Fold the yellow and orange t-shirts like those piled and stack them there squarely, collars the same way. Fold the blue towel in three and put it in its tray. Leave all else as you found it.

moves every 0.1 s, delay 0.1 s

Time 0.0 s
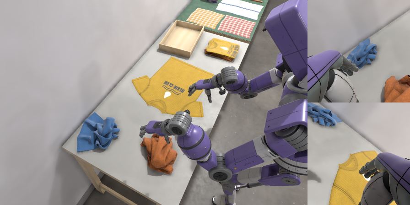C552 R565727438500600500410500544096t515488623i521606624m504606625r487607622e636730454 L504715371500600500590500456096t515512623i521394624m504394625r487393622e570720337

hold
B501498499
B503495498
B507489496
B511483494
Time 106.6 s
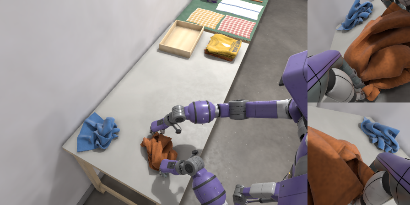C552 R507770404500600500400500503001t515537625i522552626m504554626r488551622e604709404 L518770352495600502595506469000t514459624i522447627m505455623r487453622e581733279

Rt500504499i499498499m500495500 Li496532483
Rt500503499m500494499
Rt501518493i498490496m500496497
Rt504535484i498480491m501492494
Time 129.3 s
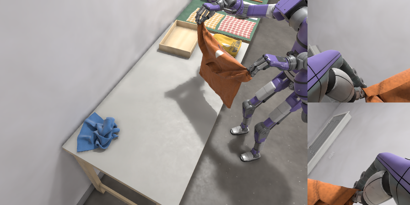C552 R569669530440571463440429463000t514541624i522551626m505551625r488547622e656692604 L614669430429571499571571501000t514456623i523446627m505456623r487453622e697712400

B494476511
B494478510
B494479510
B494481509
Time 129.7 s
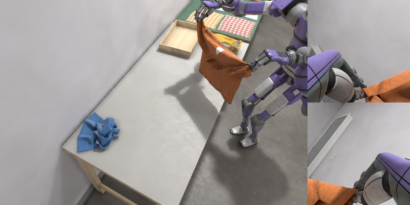C552 R568669536441571461441429462000t514541624i522551626m505551625r488547622e653692612 L617669437429571496571571504000t514456623i523446627m505456623r487453622e701712410

B495482509
B496484508
B496485507
B496487506
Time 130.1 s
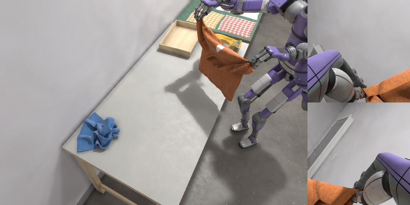C552 R568669540442571460442429460000t514541624i522551626m505551625r488547622e651692618 L619669442430571494571571506000t514456623i523446627m505456623r487453622e704712417

B497488506
B498490505
B498492504
B498493503
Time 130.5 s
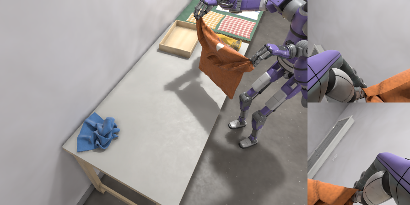C552 R568669542442571459442429459000t514541624i522551626m505551625r488547622e649692621 L620669446430571493570571507000t514456623i523446627m505456623r487453622e706712421

B498495502
B499497501
hold
hold
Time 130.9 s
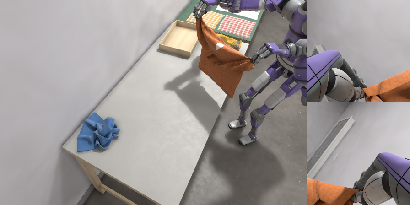C552 R568669544443571458443429459000t514541624i522551626m505551625r488547622e649692623 L621669447430571493570571507000t514456623i523446627m505456623r487453622e706712422

hold
hold
hold
hold
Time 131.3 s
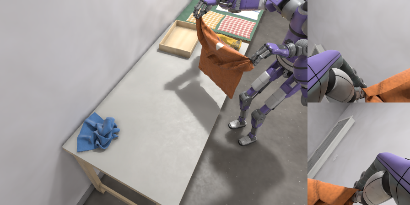C552 R568669543443571458443429459000t514541624i522551626m505551625r488547622e649692623 L621669447430571493570571507000t514456623i523446627m505456623r487453622e706712422

hold
hold
hold
hold
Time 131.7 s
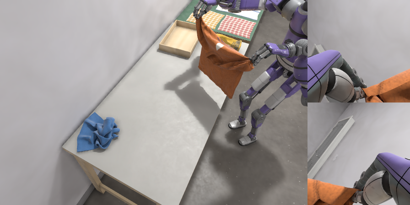C552 R568669543443571458443429459000t514541624i522551626m505551625r488547622e649692623 L621669447430571493570571507000t514456623i523446627m505456623r487453622e706712422

hold
hold
hold
hold
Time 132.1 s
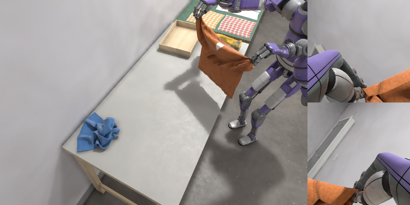C552 R568669543443571458443429459000t514541624i522551626m505551625r488547622e649692623 L621669447430571493570571507000t514456623i523446627m505456623r487453622e706712422

hold
hold
hold
hold
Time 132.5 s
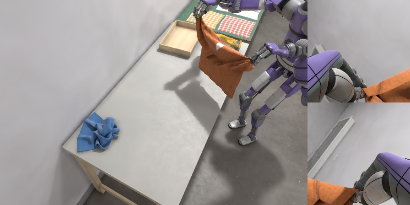C552 R568669543443571458443429459000t514541624i522551626m505551625r488547622e649692623 L621669447430571493570571507000t514456623i523446627m505456623r487453622e706712422

hold
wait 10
R500504500 L500504499
R500509500 L500509499500500499500
R500515501501500499500 L500515499
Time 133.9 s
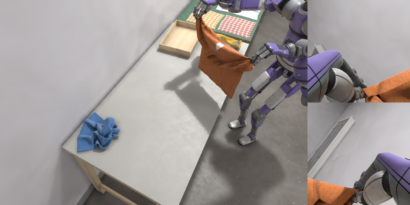C552 R568670543443571459443429459000t514541624i522551626m505551625r488547622e650693623 L621670447430571493571570507000t514456623i523446627m505456623r487453622e707713423

R499519501501500498500 L501519498500500499500
R498522502501500498500 L502522498501500498500
R498523502502500498500 L501523498501500498500
R497521502 L500522497500500498500
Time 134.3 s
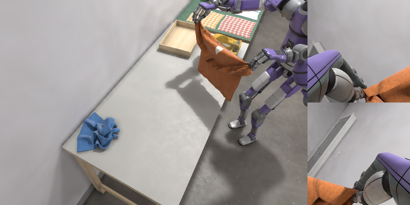C552 R567679544444573460441431458000t514541624i522551626m505551625r488547622e652695624 L621678446432573493572569508000t514456623i523446627m505456623r487453622e715718425

R496520501501500499500 L498520496500500498500
R492518498502500498500 L494518495500500497500
R488516495502500497500 L489516493500500497500
R484514491501500497500 L484515491500500497500
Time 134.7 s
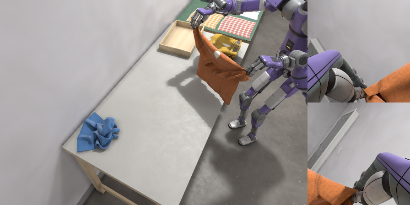C552 R565687544446575462439434456000t514541624i522551626m505551625r488547622e652698622 L619687444434575493575566507000t514456623i523446627m505456623r487453622e718720427

R481514488501500498500 L481514490501500497500
R481513488502500498500 L481513490501500497500
R482515489502500498500 L482514490500500497500
R484515491502500498500 L484515491500500497500
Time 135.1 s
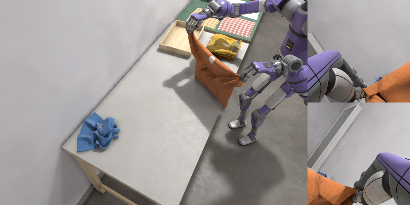C552 R557693539449578463437437454000t514541624i522551626m505551625r488547622e647699615 L612693440438578494578562508000t514456623i523446627m505456623r487453622e715719427

R485517492502500497500 L484516491500500497500
R485516492502500498500 L485517492500500497500
R485517492502500498500 L486517492501499497500
R486517492502500497500 L486517492501499497500
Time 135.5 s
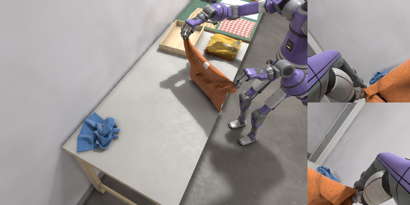C552 R550701536452581465435441453000t514541624i522551626m505551625r488547622e643700608 L605701436442581494581559508000t514456623i523446627m505456623r487453622e712719428

R487518493502500497500 L486518493500500497500
R488519493502500498500 L487519493500500498500
R488518493502501498500 L488519493500500498500
R488518493502501498500 L489518493500500497500
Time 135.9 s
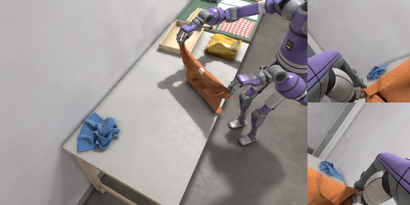C552 R544709533456584468432445451000t514541624i522551626m505551625r488547622e639701602 L599709433445583494583555509000t514456623i523446627m505456623r487453622e710719429

R488519493501500498500 L489519494500500497500
R489520494501500498500 L489521494500500497500
R490521495502500498500 L489520494501500498500
R490520495502500498500 L490519495501500498500
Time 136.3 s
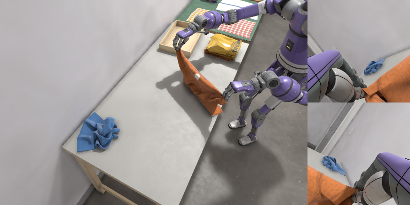C552 R540717530458586470430449450000t514541624i522551626m505551625r488547622e637701596 L594718430449586495585551509000t514456623i523446627m505456623r487453622e707719430

R492517495 L492516495500500498500
R494512496501500499500 L495513496
R496509498 L497509498500500499500
L499505499
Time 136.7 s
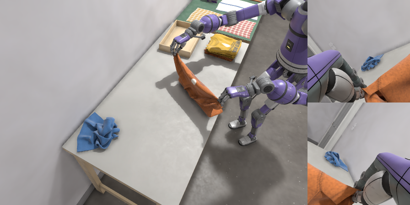C552 R536724528460587472429451449000t514541624i522551626m505551625r488547622e635701592 L591724428451587495587549509000t514456623i523446627m505456623r487453622e706720430

R500502500
L500500500
hold
hold
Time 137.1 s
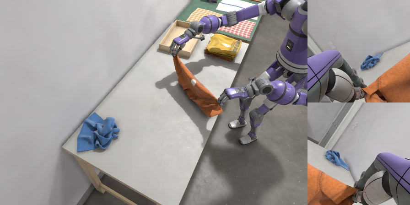C552 R536725528460587472429451449000t514541624i522551626m505551625r488547622e636701592 L591725428451587495587549509000t514456623i523446627m505456623r487453622e706720430

hold
hold
B503501500
B513503500
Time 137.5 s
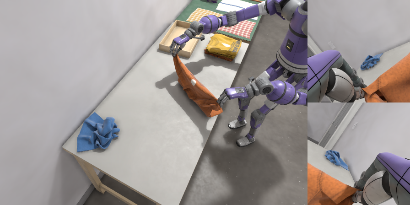C552 R536725528460587472429451449000t514541624i522551626m505551625r488547622e635701592 L591725428451587495587549509000t514456623i523446627m505456623r487453622e705720430

B527506500
B541509500
L496503498500500499500 B550512500
B555513500
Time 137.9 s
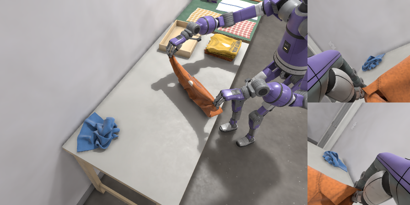C552 R524725522460587472429451449000t514541624i522551626m505551625r488547622e621701584 L579725422451587495587549509000t514456623i523446627m505456623r487453622e691720422

B555513501
B551511501
B543509500
B531507500
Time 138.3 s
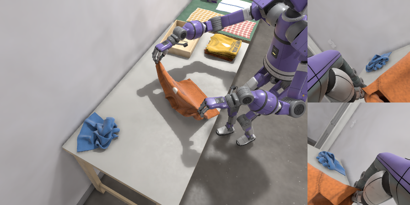C552 R501725509460587472429451449000t514542624i522551626m505551625r488547622e601701573 L556725409452588495587548509000t514456623i523446627m505456623r487453622e671720411

B515504500
hold
hold
hold
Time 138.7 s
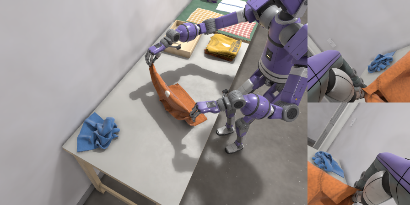C552 R498725507460587472429451449000t514542624i522551626m505551625r488547622e597701571 L553725407452587495587549509000t514456623i523446627m505456623r487453622e668720409

hold
hold
hold
hold
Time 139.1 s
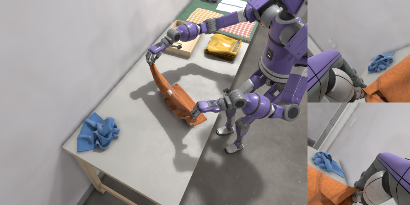C552 R498725507460587472429451449000t514542624i522551626m505551625r488547622e597701571 L553725407452587495587549509000t514456623i523446627m505456623r487453622e668720410

hold
hold
hold
hold
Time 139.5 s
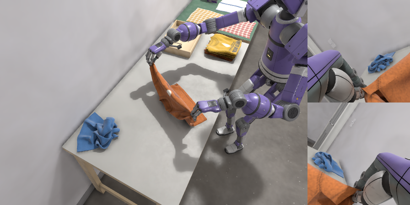C552 R498725507460587472429451449000t514542624i522551626m505551625r488547622e597701571 L553725407452587495587549509000t514456623i523446627m505456623r487453622e668720409

hold
hold
hold
hold
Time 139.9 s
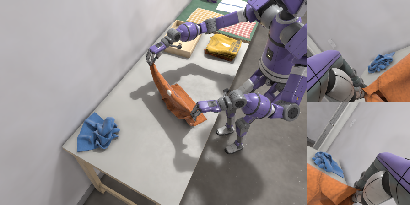C552 R498725507460587472429451449000t514542624i522551626m505551625r488547622e597701571 L553725407452587495587549509000t514456623i523446627m505456623r487453622e668720410

hold
hold
hold
hold
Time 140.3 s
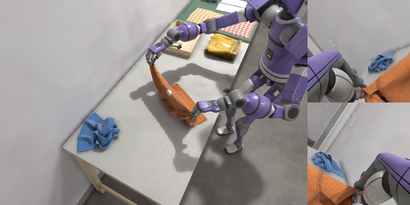C552 R498725507460587472429451449000t514542624i522551626m505551625r488547622e597701571 L553725407452587495587549509000t514456623i523446627m505456623r487453622e668720410

hold
hold
hold
hold
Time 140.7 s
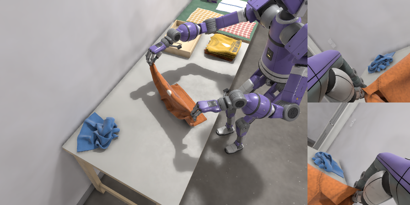C552 R498725507460587472429451449000t514542624i522551626m505551625r488547622e597701571 L553725407452587495587549509000t514456623i523446627m505456623r487453622e668720410

hold
hold
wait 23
R500503500 L500503500
R500507500 L500507500
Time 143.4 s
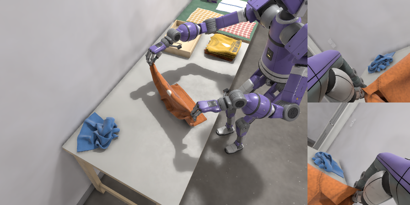C552 R498726507460587472429451449000t514542624i522551626m505551625r488547622e597701571 L553726407452587495587549509000t514456623i523445627m505456623r487453622e668720410

R500512500 L500512500
R500515500 L500515500
R501516501 L501517500
R503516502 L502516501
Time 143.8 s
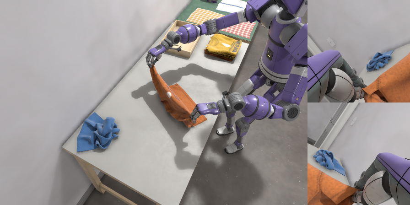C552 R498731507460587472429451449000t514542624i522551626m505551625r488547622e598703570 L553731407452587495587548509000t514456623i523445627m505456623r487453622e669721411

R508513504 L507513504
R512513507 L512513507
R514512508 L515512508
R514513508 L514512508
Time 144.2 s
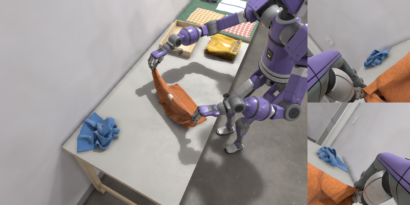C552 R503737510460587472429451449000t514542624i522551626m505551626r488547622e602707574 L558737410452587495587549509000t514456623i523445627m505456623r487453622e675724413

R512514506 L511514507
R509516505 L509516505
R506516504 L507516503
R505515503 L505515503
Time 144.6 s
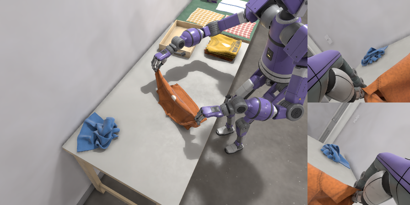C552 R507744512460587472429451449000t514542624i522551626m505551626r488547622e606710577 L562744412452587495587549509000t514456623i523445627m505456623r487453622e680727415

R504512502 L503512502
R502508501 L502509501
R501504500 L501504500
hold
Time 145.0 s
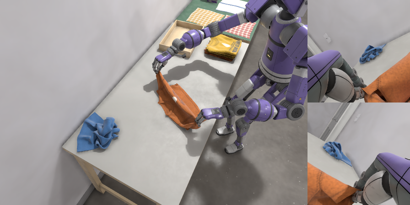C552 R508748513460587472429451449000t514542624i522551626m505551626r488547622e607711577 L563748413452587495587549509000t514456623i523445627m505456623r487453622e681727416

R500500500 L500500500
hold
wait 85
R500502500500500499500 L500502500500500499500
R501505500 L501505501
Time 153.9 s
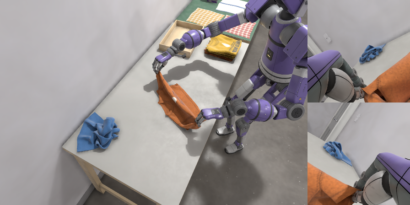C552 R508748513461588472429452449000t514542624i522551626m505551626r488547622e607711577 L563748413452588495587548509000t514456623i523445627m505456623r487453622e681727416

R501508501501500498500 L501508501500500498500
R502511501502500498500 L502511502500500497500
R502513501502500498500 L502513502501500497500
R503515501502500497500 L503515501501500497500
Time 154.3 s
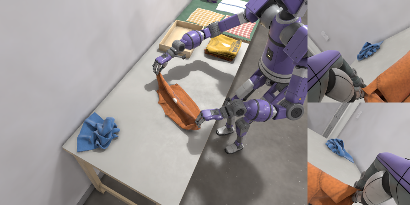C552 R509753513464589474427455448000t514542624i522551626m505551626r488547622e607711576 L564753414456590496589544509000t514456623i523445627m505456623r487453622e681728417

R503514502503500497500 L503514501500500496500
R503514502503500496500 L503514502500500495500
R503514502503500495500 L503514502501500495500
R502514502503500495500 L502514502501500495500
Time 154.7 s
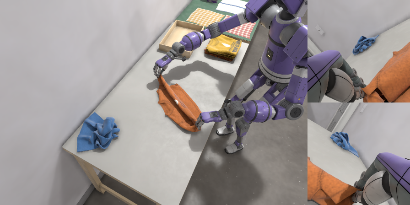C552 R510759514469592477425461446000t514542624i522551626m505552626r488547622e607712575 L565759414461592496592539509000t514456623i523445627m505456623r487453622e680728418

R502513501504500496500 L502513502500500494500
R503512501504500496500 L503512502500500494500
R502509501502500497500 L502509501501500496500
R501506501501500498500 L501506501501500498500
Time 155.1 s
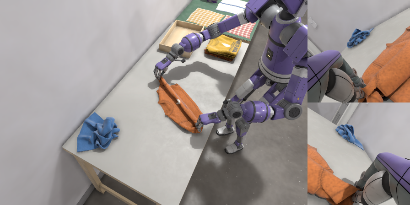C552 R512764515474595481423468445000t514542624i522551626m505552626r488547622e606711573 L566764415469595497594531510000t514456623i523445627m505456623r487453622e679728418

R501503500 L501503501500500499500
hold
L500500500
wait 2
Rt507542473i496473485m500486492 Lt507461475i495532483m500507495
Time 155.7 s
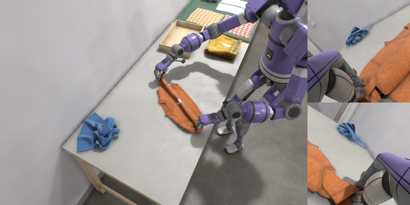C552 R512765514475595482423469444000t514542624i522551626m505552626r488547622e606712572 L567765415469595497595531510000t514456623i523445627m505456623r487453622e679728418

Rt504527485i498487493m499496496r499508501 Lt505475486i497519491m500497499r499492501
Rt502497498i499510500m500513499r499517501 Lt502504499i498496498m499480504r498479502
Rt501477501i500522500m501519501r499528501 Lt501526502i499482499m499475504r499474500
Rt501473502i499521500m501517501r500520500 Lt501530502i502478499m499473503r500482499
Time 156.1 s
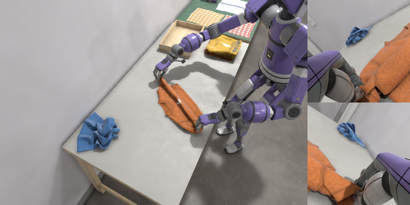C552 R512765514475595482423469444019t515532624i522565626m504566625r486569623e606712572 L566765415469595497595531510018t515468624i520434626m504435626r486431623e679728418

Ri499517499m500514500r501512499 Lt500525501i501483499r502490498
Rt500492500i499506499m500507500 Lt500509499i500495499
Lt500501500
Lt500498500i500502500
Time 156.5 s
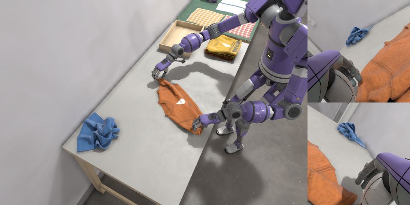C552 R512765514475595482423469444043t515518624i521576625m504575625r488576622e606712572 L566765415469595497595531510043t515482624i521424625m504425625r488425621e679728418

Rt500501500
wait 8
R500499500 L500499500
R500495500501500499500 L500495500500500499500
R499489501 L500489500500500498500
R499482500502500498500 L500482500500500497500
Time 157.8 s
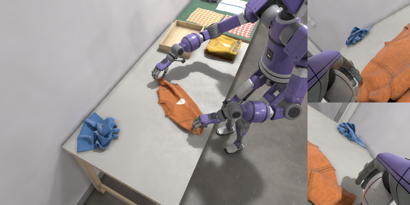C552 R512763514475595482423470444042t515519624i521576625m504575625r488576622e605711573 L567763415470595497595530510042t515482624i521425625m504425625r488425621e678728417

R500476500502500497500 L499476500501500497500
R500472499502500496500 L499472499501500496500
R498469499503500496500 L498469499500500495500
R495468498503500496500 L496469498500500494500
